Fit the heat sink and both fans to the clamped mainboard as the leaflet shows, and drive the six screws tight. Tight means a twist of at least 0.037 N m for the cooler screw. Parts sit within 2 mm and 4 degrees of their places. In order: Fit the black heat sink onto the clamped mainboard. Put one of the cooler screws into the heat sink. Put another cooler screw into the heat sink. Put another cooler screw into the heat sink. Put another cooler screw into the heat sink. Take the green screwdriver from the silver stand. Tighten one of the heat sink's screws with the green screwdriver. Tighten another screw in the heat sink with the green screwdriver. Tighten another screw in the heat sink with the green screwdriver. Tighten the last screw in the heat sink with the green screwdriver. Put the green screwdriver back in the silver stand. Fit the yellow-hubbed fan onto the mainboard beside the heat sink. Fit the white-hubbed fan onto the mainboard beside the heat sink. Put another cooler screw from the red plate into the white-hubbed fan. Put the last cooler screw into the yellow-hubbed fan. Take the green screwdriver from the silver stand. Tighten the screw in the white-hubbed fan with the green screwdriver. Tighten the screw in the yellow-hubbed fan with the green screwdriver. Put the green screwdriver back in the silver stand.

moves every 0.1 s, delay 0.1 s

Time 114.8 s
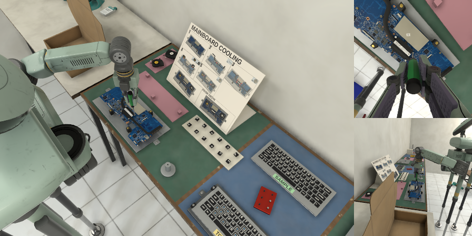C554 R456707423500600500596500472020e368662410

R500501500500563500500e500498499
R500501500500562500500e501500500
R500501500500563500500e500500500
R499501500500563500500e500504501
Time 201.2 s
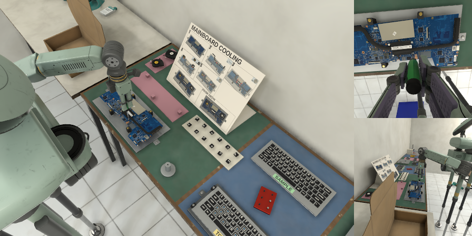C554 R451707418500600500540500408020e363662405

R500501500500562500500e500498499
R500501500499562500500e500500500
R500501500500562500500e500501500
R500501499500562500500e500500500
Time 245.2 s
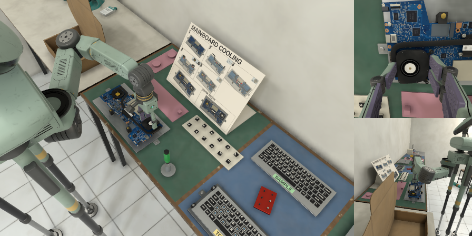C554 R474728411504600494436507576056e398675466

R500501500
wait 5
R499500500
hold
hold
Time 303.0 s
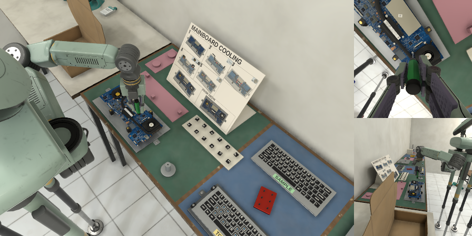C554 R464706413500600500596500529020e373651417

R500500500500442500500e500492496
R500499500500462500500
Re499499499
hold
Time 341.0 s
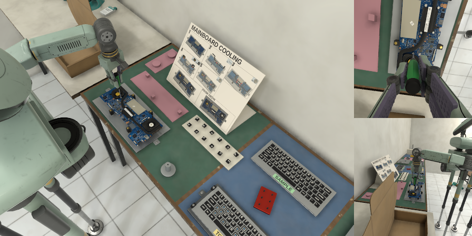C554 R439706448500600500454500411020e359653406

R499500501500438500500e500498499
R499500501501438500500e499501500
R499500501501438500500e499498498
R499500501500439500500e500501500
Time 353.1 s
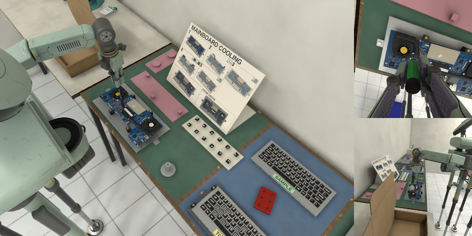C554 R438707448500600500595500468020e359653406

R499500499500438500500e499500499
R499499499500438500500e500496498
R499500499500439500500e500500499
R499500499500439500500e500501500
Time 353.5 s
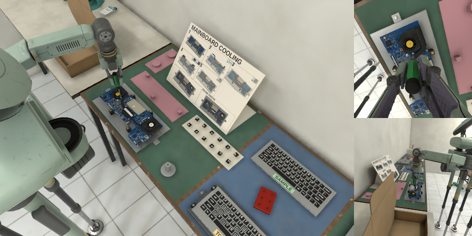C554 R438706448500600500586500551020e359652405

R500500499500438500500e500501500
R500500499500442500500e500500500
R500500499500462500500
hold
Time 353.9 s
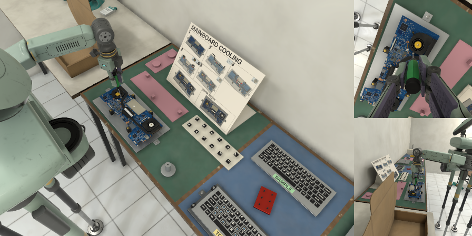C554 R438707448500600500521500598020e358652405

hold
R500500500500500500500
R500501500
R500503499
R500504499500504500500
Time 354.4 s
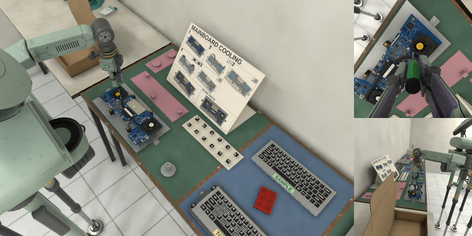C554 R438707448500600500516500599020e358652405

R500503500500523500500
R500501502500544500500e499520509
R500501502499556500500
R500501502499560500500
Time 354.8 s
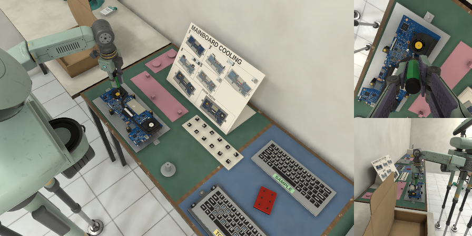C554 R438708448500600500554500584020e358658407

R501501501500559500500e499513505
R501501501500559500500e500505502
R501501501500560500500e501503502
R501501501500560500500e501498500
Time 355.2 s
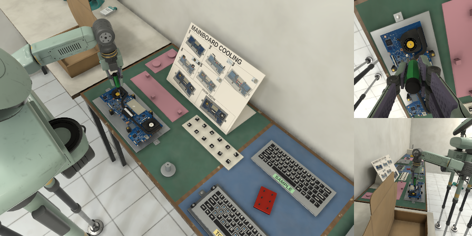C554 R438708448500600500599500516020e358662409

R501501500500558500500
R501501500500559500500e501498500
R502501500499560500500e500501501
R501501500499560500500e501503502
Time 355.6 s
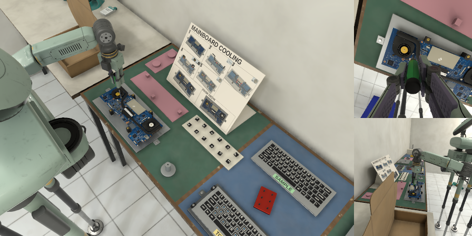C554 R439708449500600500579500438020e359662409

R501501499500559500500e501501501
R501501499500560500500
R501501498500560500500e500497499
R501501499500560500500
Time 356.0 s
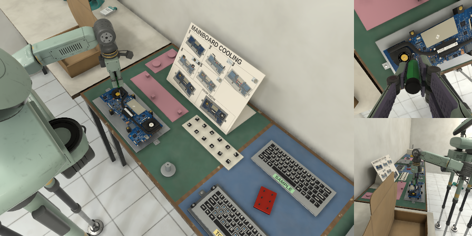C554 R439708448500600500507500400020e359663410

R500501498500560500500e499497498
R500501498500559500500e500499499
R500501499500560500500e499500499
R499501499499560500500e500500500
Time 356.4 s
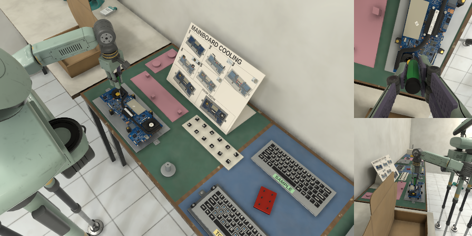C554 R439708448500600500430500428020e358663410

R499501499499559500500e500500500
R499501499500557500500e498496497
R499501499500544500500
R499501500500530500500
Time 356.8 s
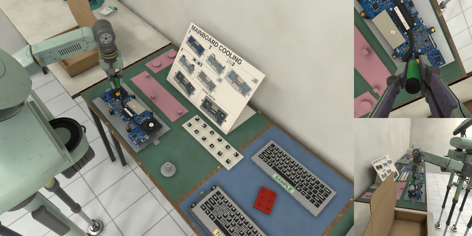C554 R439708447500600500400500500020e358662409

R500500500500494500500
hold
hold
hold
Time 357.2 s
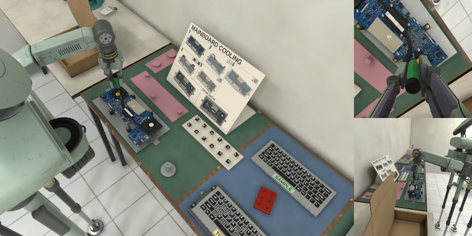C554 R439708447500600500400500501020e358662409

hold
R500496500500499500500
R500493500
R500492500500499500500
R501493499
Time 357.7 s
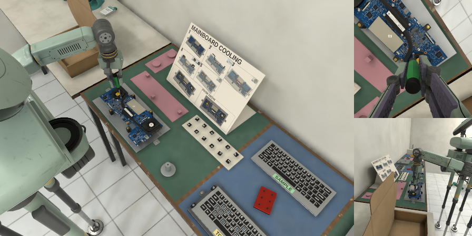C554 R438706447500600500400500500020e358661409

R503488496500501500500
R507482489500503500500
R516482476499506500500
R525486462499508500500
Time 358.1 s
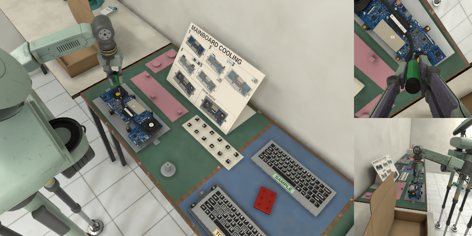C554 R440700444500600500400500502020e360658409

R532492452499510500500e515487508
R535496447499510500500e519486510
R537498444499511500500e524485513
R537500443499511500500e529486515
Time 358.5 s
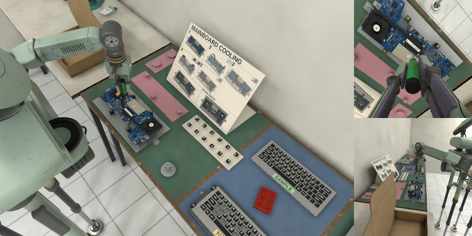C554 R454697424500600500401500516020e367652413

R537500444498511499500
R538500442498511499500e544497526
R537500444498510499500e551498526
R537501444498510500500e561504529
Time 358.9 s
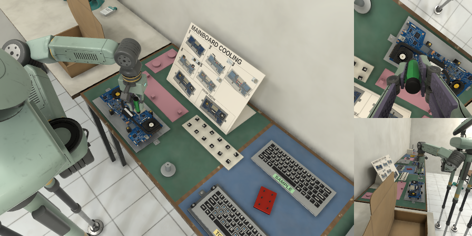C554 R469697402500600499405500531020e384648422

R537500444499511500500e567499523
R538500443499511500500e576502520
R535501446499510499500e573501512
R533503450498509499500e573509508
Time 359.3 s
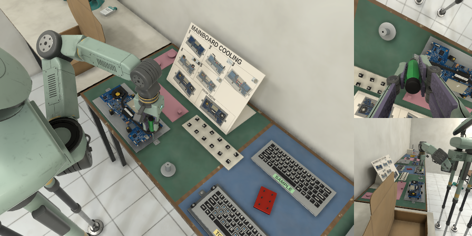C554 R484697379499600498410499544020e414648430

R527506460498508499500e559508502
R521509470499506500500e544504498
R512511483499504500500e523501498
R505511492e510503500
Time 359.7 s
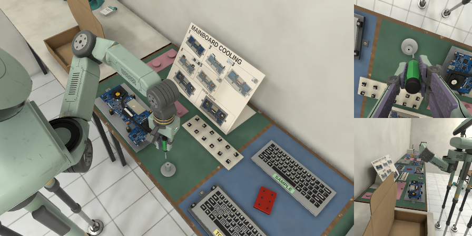C554 R494700364498600497415500553020e433649430

R501508498500501499500
hold
hold
hold
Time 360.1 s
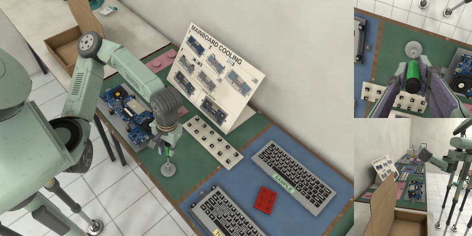C554 R495703363499600497416501555020e433650430

R500501500
R499502499
R499504499
R499506500
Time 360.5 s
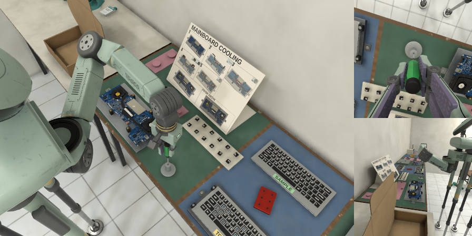C554 R494704363499600497416501554020e434650430

R500509500
R500511500
R500514500
R500516500
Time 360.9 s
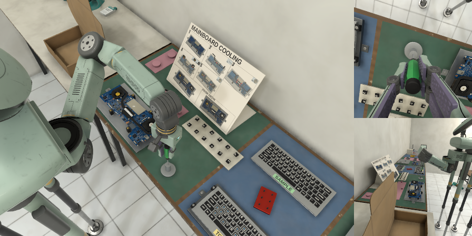C554 R494708363499600497416501555020e434652431

R500516500
R500514500
R500509500
R500505500
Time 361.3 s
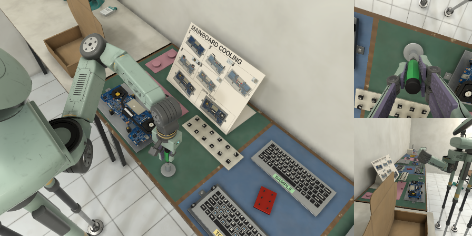C554 R494714363499600497416501555020e434654432

R500502500
hold
hold
R500500500500500500516
hold
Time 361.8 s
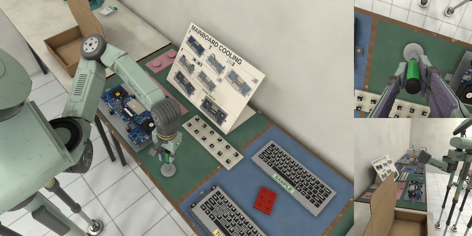C554 R494714363499600497416501555020e435654432

hold
hold
hold
hold
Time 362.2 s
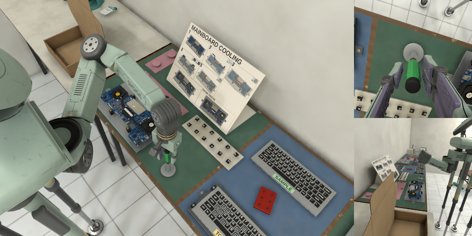C554 R494714363499600497416501555036e435654432

R500498500
R500490500
R500480500
R500472500
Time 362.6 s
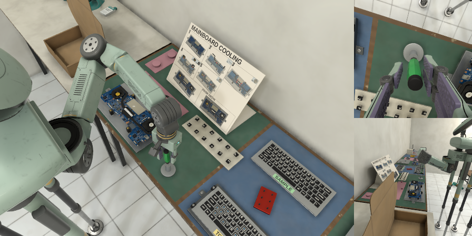C554 R494712363499600497416501555036e434653431

R500468500
R500471500
R500478500
R500488500
